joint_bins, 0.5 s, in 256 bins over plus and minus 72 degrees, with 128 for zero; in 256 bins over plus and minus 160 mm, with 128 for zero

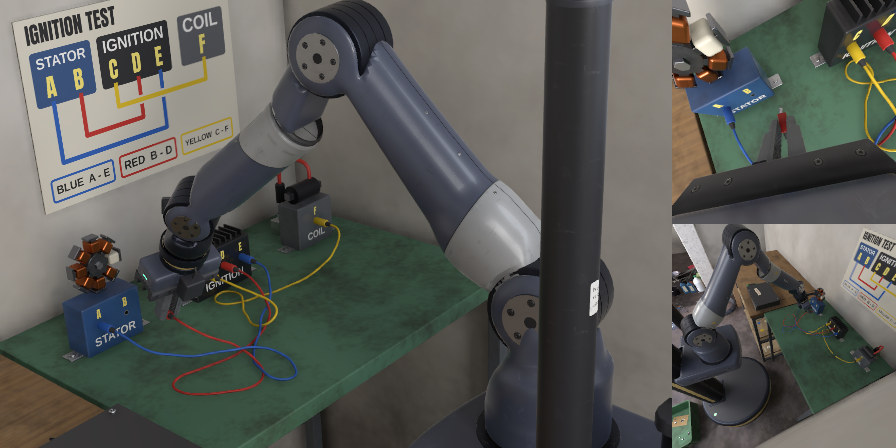R joints -13 49 80 -25 23 40, 657 103 62, 51 -5 -86, -11 -99 0, 11. Torso joints 454. Base. Camera -522 882 774, 66 -64 -39, -71 -70 -5

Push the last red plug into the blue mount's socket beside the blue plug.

128 135 116 150 130 95 0 128 128 128 128
